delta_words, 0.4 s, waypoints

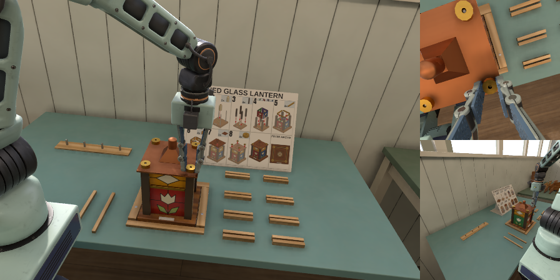R -14 444 619, 0 100 0, 99 0 -11, 23. Base. Camera 657, 4 51 86, 100 -8 0

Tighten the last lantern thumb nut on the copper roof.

R down 1 tipaway 0 open 10
